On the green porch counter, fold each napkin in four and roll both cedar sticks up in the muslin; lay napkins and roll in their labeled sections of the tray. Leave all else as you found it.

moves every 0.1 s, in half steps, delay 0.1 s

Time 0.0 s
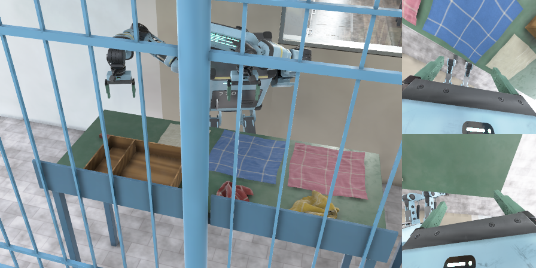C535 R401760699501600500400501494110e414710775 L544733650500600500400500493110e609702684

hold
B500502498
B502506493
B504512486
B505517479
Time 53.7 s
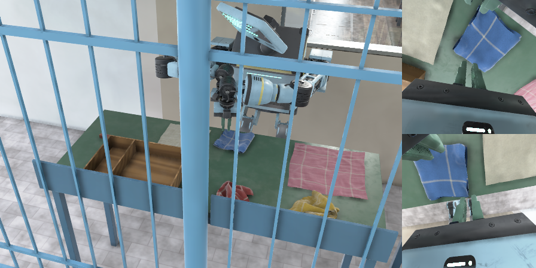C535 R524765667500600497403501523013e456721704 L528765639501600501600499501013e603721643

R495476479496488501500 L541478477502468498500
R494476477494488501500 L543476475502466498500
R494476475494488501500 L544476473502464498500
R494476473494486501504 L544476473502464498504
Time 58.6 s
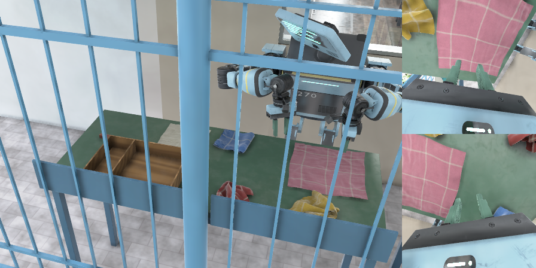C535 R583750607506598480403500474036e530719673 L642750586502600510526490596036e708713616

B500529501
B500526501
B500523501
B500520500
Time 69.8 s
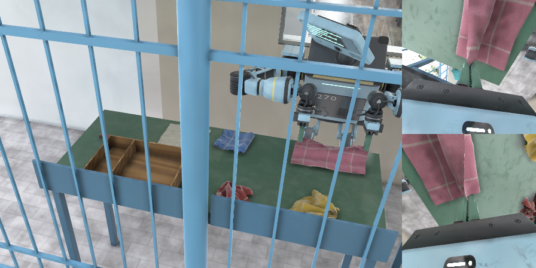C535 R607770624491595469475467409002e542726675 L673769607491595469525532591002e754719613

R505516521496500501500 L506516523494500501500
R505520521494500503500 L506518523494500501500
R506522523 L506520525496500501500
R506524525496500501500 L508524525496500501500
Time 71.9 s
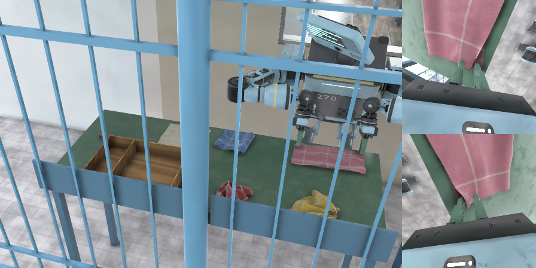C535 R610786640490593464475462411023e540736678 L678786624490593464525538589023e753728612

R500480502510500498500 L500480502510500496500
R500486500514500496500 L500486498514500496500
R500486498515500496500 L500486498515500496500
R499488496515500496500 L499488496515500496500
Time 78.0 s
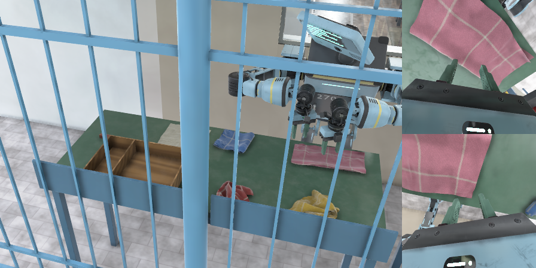C535 R609776641499600498401499483044e541728677 L635774609501600502599499517052e711725610

R502502502500518500500 L465502499500518500500e465514510
R500498500500506500503 L488496500e484524502
R500500500500502500504 L500502500500500500504e500532500
R500502500500508500500 L488504502500508500500e486524504
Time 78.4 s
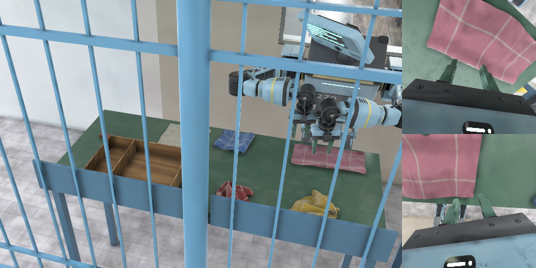C535 R610776641499600497400499498044e541728676 L627774609501600502600499502052e703728612

R500500498498518498500 L462498504498520502500
R500506502500522498500 L449506508500524500500
R502508500499522496500 L447508508500520498500
R504514497499518494500 L449516510499518496500
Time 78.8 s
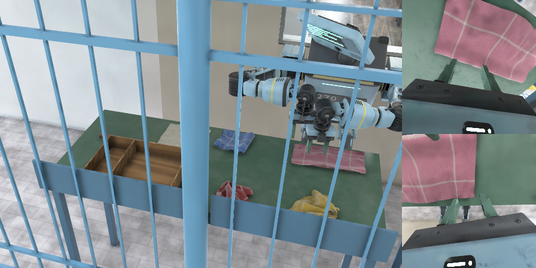C535 R610777641499600497400500509048e541729676 L621774610501600502600500491056e696731614

R504520497499516494500 L449524512500516498500
R502522498499514496500 L448530514500516498500
R502524498497514496500 L448532514498514498500
R502518498497512496500 L461524510498510498500
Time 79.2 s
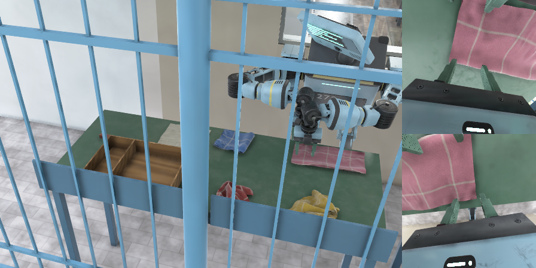C535 R611781641502600496402503521048e540731677 L609779612503600502598497478056e684732621

L483510505
L498502500
hold
hold
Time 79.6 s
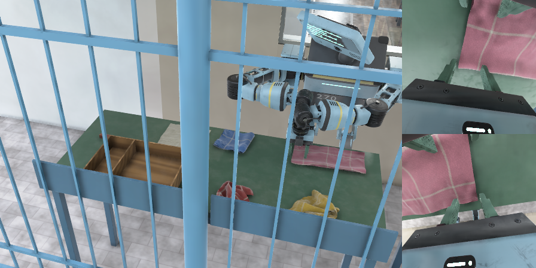C535 R611783640504600495404505526048e540733678 L604782613504600501596496474056e678733624

R500506500 L500506498
R500518500 L500518498
R500526500 L499526496
R500526500 L497528496
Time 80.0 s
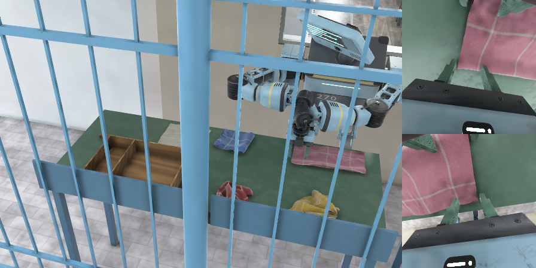C535 R611785640504600495404505526048e540734678 L604784613504600501596496474056e678734624

R500520500 L498520498
hold
hold
R500500500
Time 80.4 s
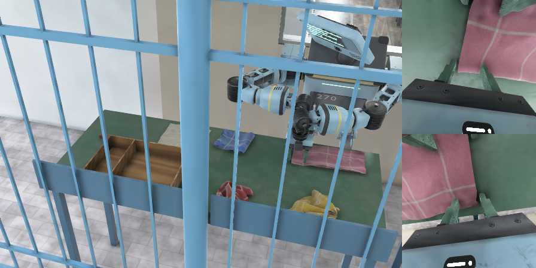C535 R611789640504600495404505526048e540736678 L604788612504600501596496474056e678736625

R500502500 L500502500
hold
R500504500 L500504500
R500504500 L500504500
R500504500 L500506500
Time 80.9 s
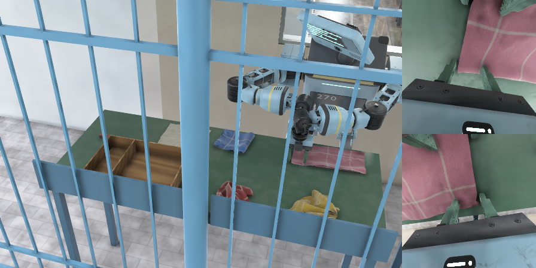C535 R611789640504600495404505526048e540736678 L604789612504600501596496474056e678737625

R500504500 L500506500
R500506500
R500506500500500500497 L502506500500500500496
R502506500
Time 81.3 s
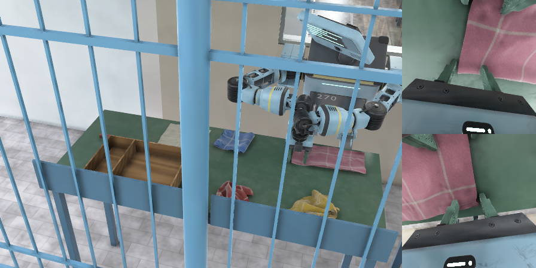C535 R611790640504600495404505526048e540737678 L604789612504600501596496474056e678737625

R504504499500500498496 L504504499500500498495
R506504499 L508504499
R508502499500500498495 L510504496502500498494
R510502496
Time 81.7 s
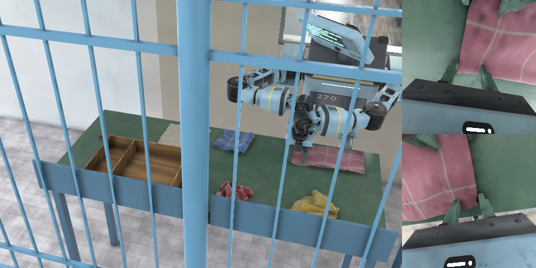C535 R611790640503600495404504526043e540737678 L604789613503600500596497474048e678737624

R508504497 L508504497
R506504497500500498497 L508504497500500498497
R508502497500500498492 L508504497500500500490
L508504497500500500495
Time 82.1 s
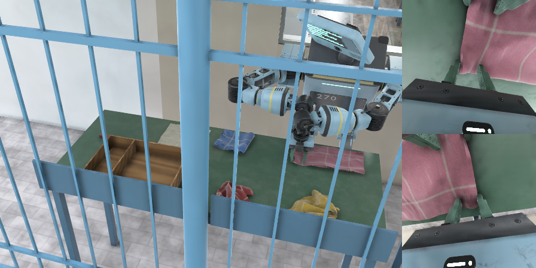C535 R612790640503600495404504526036e541737677 L605789612504600501596497474040e679737624

R506504499 L506504497
R504504499500500500497 L504504499
R506504499500500500494 L506504499500500498490
R506502499 L506504497500500500490
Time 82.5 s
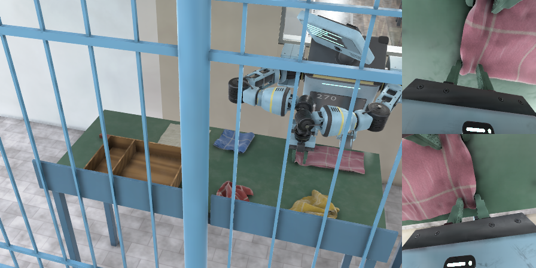C535 R613790640503600495404505526028e541737676 L606789612504600501596497474035e680738623

R504502499 L506504497
R504504497500500500497 L504504499
R504504497500500500493 L504504499500500500496
L506504497
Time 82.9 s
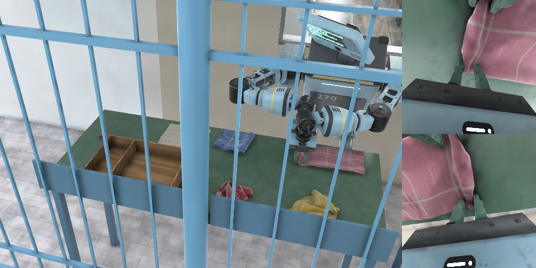C535 R614790639504600495404505527022e542737675 L607789612503600500596497474025e682738622

R502504500 L506504497502500500492
R504504499500500500497 L504504497
R504504499500498500495 L504506499
R504504499 L506504499500500498497
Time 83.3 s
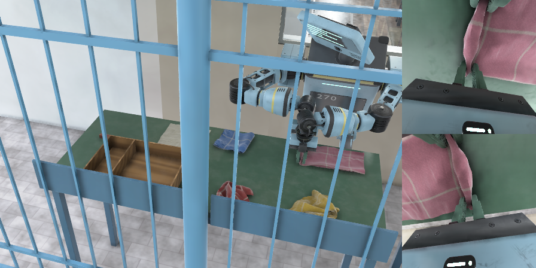C535 R615790639504600495404505527015e542737675 L608789611504600501596497474015e682738622

R504504499500500500487 L506504497500500498493
R506504497 L506504497500500500494
R508504497 L510504496
R508504497 L510504496
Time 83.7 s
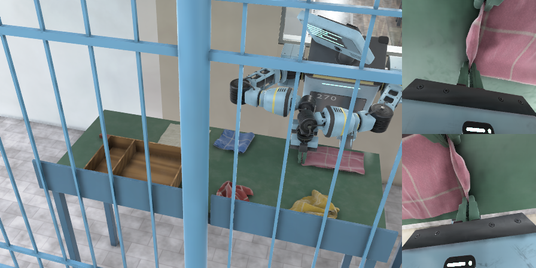C535 R616790639504600495404505526003e543737674 L609789611504600501596496474005e683738621

R504504499
hold
L500504498500500500490
hold
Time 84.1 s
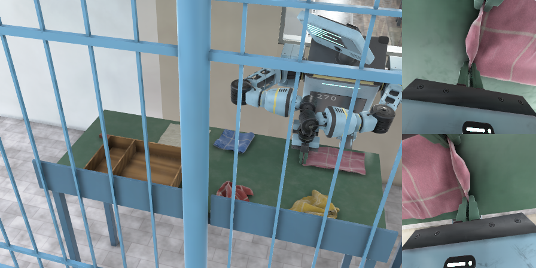C535 R617790639504600495404505526003e544737673 L610789611504600501596497473005e684738620

hold
hold
R506492499 L506494497
R512480498502500502500 L512482496500500502500
R514472496 L515472496501500504500
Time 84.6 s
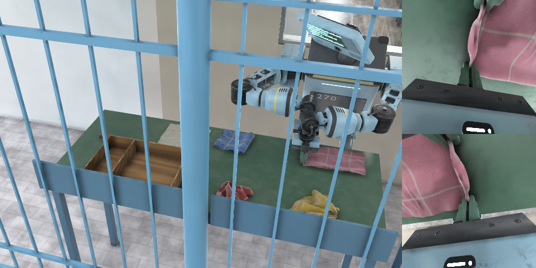C535 R617788639504600495404505526003e544737673 L611788611504600501596497473003e685738620

R515472496500500502500 L515470496501500504500
R517470495500500502500 L515470496503500504500
R521470495 L519470495503500504500
R525470494500500502500 L523470494501500504500
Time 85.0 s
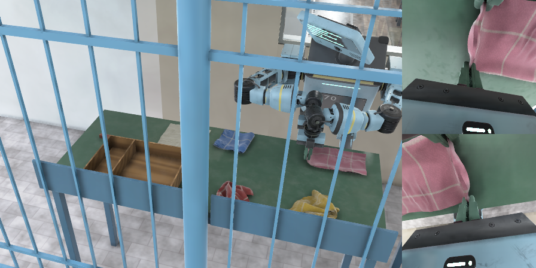C535 R621782638502600496404503526003e547734669 L614782610500600502596500473003e690736617

R527470494501500504500 L525468494501500506500
R531470493 L529470493501500506500
R535470490500500502500 L533470491501500506500
R537472490 L535472492503500504500
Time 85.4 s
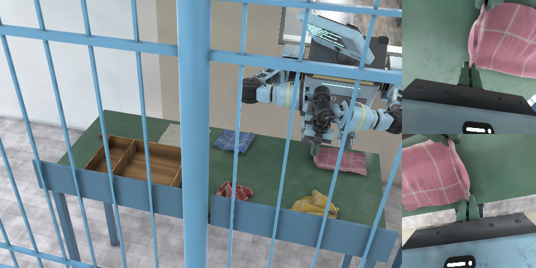C535 R627775636500600496403502526003e553730664 L620775608496600502596504473003e697734614

R539476490501500504500 L539474492503500504500
R541478490 L541478490501500506500
R545482489500500502500e544478473 L543482489501500506500e550494486
R545486489500500502500 L541486490503500506500e549494488
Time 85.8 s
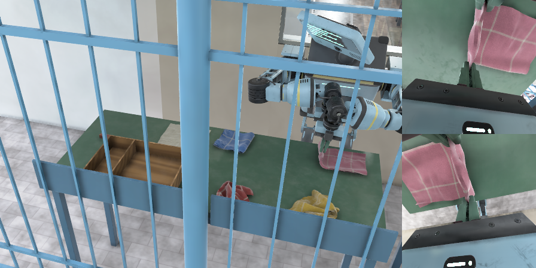C535 R636770634498600497404499526003e562726658 L629770607492600503596508473003e707733611

R543490491501500504500 L541490490503500504500
R543496489 L541494490501500504500
R541502490500500502500 L539500492501500506500
R539504490500500502500 L537502492
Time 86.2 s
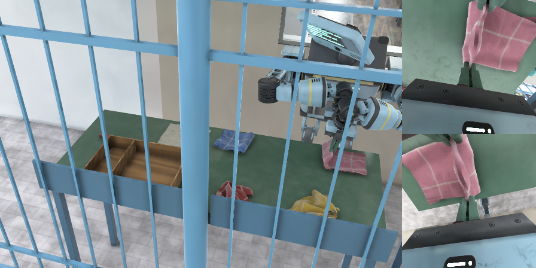C535 R645769632496600497404497526003e572723652 L638768605489599504596512473003e717733609

R537504492 L535504492503500504500
R533506493500500502500 L531506493503500504500
R529510493 L529508493501500504500
R527512494500500502500 L527510494501500504500
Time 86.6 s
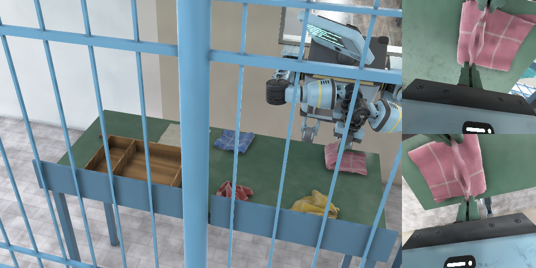C535 R653770630494600497404495526003e580723649 L645769603485599505595516474003e726735608

R525512494 L523512494501500504500
R515508496 L514508496
hold
L500500500
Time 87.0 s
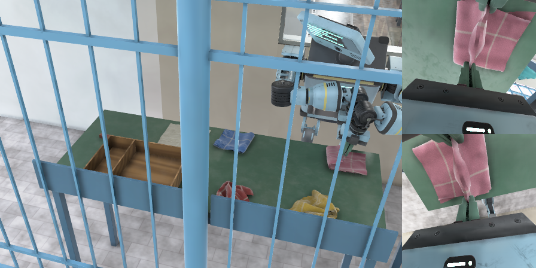C535 R657772629494600497404495526003e585724647 L649771602483598505595518474003e732737608

hold
hold
R510506498500500502500 L510506496500500502500
R517512495 L517512493
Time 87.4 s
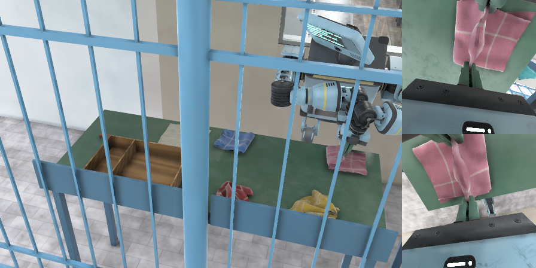C535 R657772629494600497404495526003e585724647 L649771602483598505595518473003e732737608

R523516494500500502500 L523516492501500504500
R523518494500500502500 L525518492501500504500
R525522494 L527522492
R525526492 L527526490
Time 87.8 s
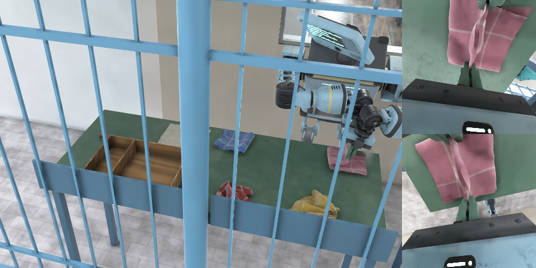C535 R662776628492600498404493526003e590725646 L655775601481598506594520474003e738740609

R523530494 L525528490
R521530495 L525530492e527510506
R519530495 L521530493e525508506
R517528495 L517526493
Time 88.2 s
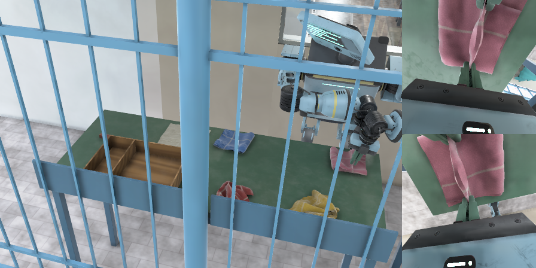C535 R667782627492600498404493526003e595728645 L660781599481598506594520474003e744743610

R514526498 L515526494
R510524498 L511524494
R506514499 L506514497
hold
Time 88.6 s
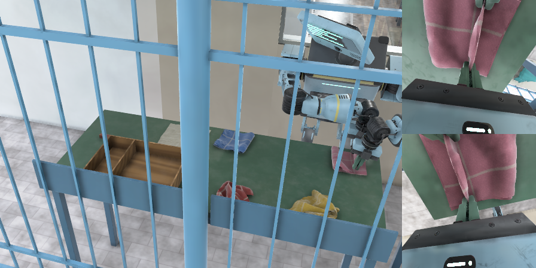C535 R670787626492600498404493526003e598732644 L663786598481598506594520473003e747745611

hold
hold
R504498499502500500515 L504496497500500502514
R508494499502500500521 L510492496500500502520
R506484499e508484499 L510486498
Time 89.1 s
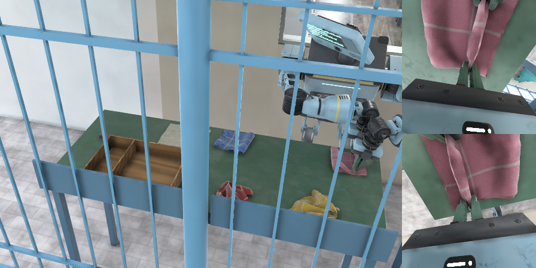C535 R671787626492600498404493526018e599732644 L663786597480598506594521474013e748746611

R504476497 L506480499500500498506
R500474498 L502476500499500496500
R500476500500500498500 L500478500501500492500
R500480500499500496500 L500482500500500488500
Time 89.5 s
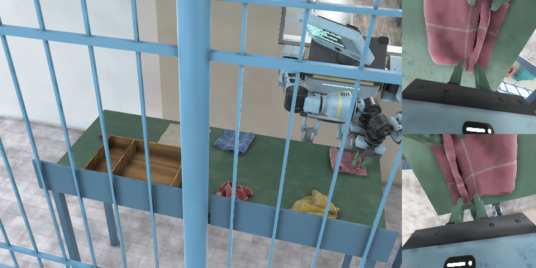C535 R671782626492600498404493526024e600729644 L665781597482598506595519474026e749744611

R498484500499500496503 L498484500500500486500
R494486501499500496500 L496486501500500486500
R494488501499500496500 L494490501498500486500
R494490501499500496500 L492492503498500488500
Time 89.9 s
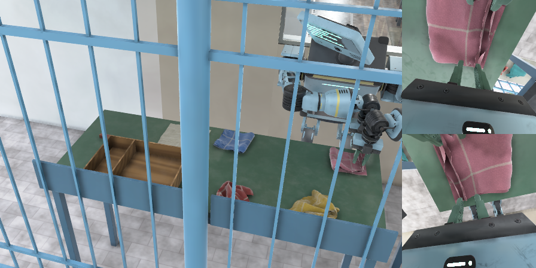C535 R671779626496600498404496526027e598727644 L664778597492600506596509474026e743740610

R494494501499500496500 L492494501500500488500
R492496501499500496500 L490496502500500490500
R492498503 L490500504501500492500
R496500503500500498500 L494500503499500494500
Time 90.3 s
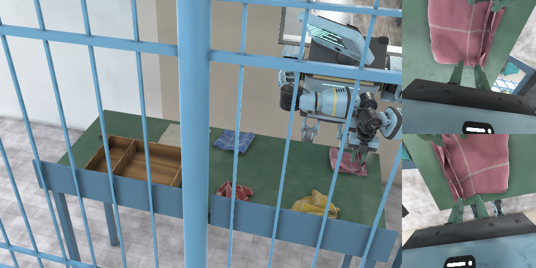C535 R669777626498600497403499526027e595727645 L662777598500600505596501474026e737738608

hold
hold
hold
R496506499499502496491 L496506503500500498491e494488499
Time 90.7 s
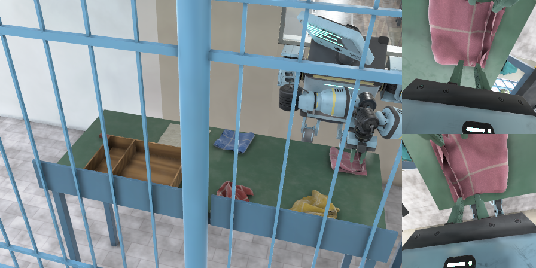C535 R669777626499600497403500526027e594728645 L662777598502600505596499474026e735737608

R494514499497502492483 L495514505499500494483e486484498
R493518497496500490500 L495516507496500490500
R495518497496500488491 L497518507496500490491
R498520498496500488500 L501516504496502490500
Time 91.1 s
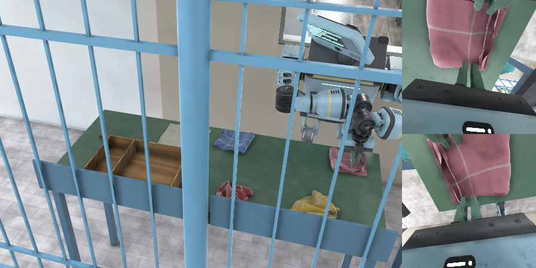C535 R668780626505600495404506527003e591730646 L661780599507600503596494474002e733735608

R502520500496500490500 L502518502496500490500e490492500
R506524497 L504520499499500494500e494486499
R508526497500500498500 L508522499e504490499
R514520496 L514518496
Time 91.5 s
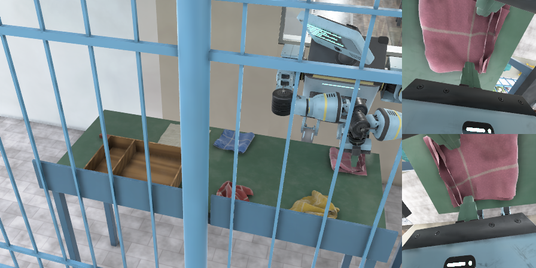C535 R668785625510599493404512527000e587734646 L662784599513599502596488473000e731734608

R517510495 L517510495
R523504494 L523504492
R527502494 L527502492
R529502493 L529500489
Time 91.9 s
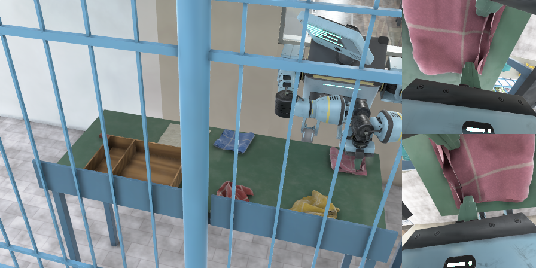C535 R673787624511599493404512527000e591736646 L666786598512599502596489473000e734734608

R529502491 L529502489
R531502491 L531502489
R531500493e534494495 L531504491
R529500493e526494498 L527504492
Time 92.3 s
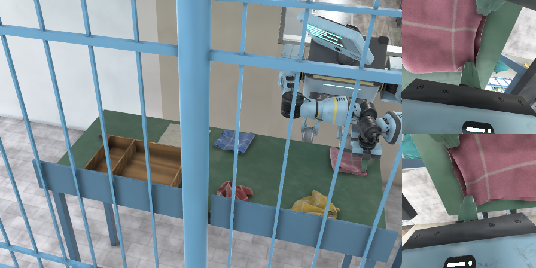C535 R679788623511599494404512527000e597736644 L672786596512599502596489473000e740735609

R523502494e524496498 L523502492
R517500495 L517500493
R512500496 L514500498
R508490497 L510492496
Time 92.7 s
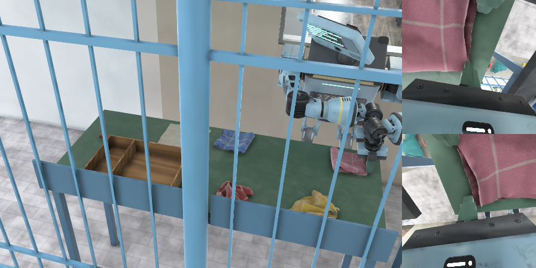C535 R684788622511599494404512527000e603735644 L677787594512599502596489473000e745735610

R506484499 L506486497
R504480499 L504480499
R502478500 L504480499
L502486500
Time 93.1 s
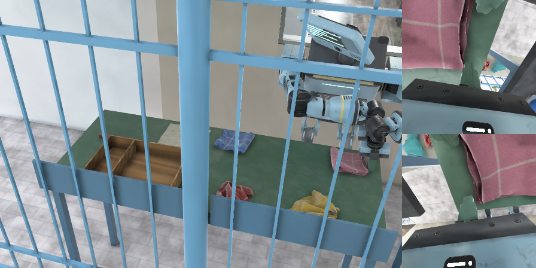C535 R685785621511599494404512527000e604734644 L678783594512599502596489473000e746734610

hold
R500500500
hold
R498496500500500500510 L498496500498498500510
R486476502503498504507 L496478499499492504507
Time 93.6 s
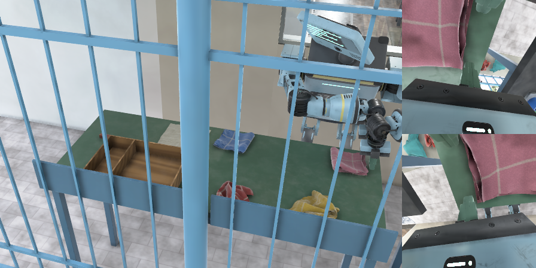C535 R685783621511599493404512527000e604733644 L678782594512599502596489473000e746733610

R474452504506496509506 L493458497498486510503
R467444507508494513500 L491450495496482513500e515476504
R467450507508492513503 L491454497496480513505
R466464503506488509500 L491464495498480510500
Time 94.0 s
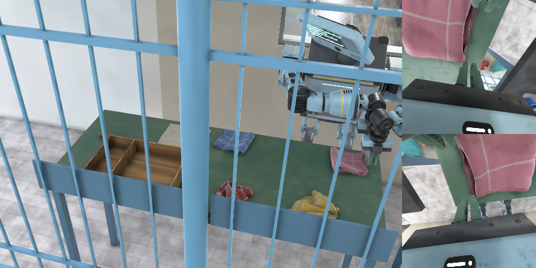C535 R680775622505600497403506524009e603728644 L677775594506600501598494483008e748730610

R466476501503484506500 L491476495499480506500
R464484500503478504500 L489482496499476504500
R463488498500472502505 L489484496498474502503
R463490496500470500500 L491486495500474500500
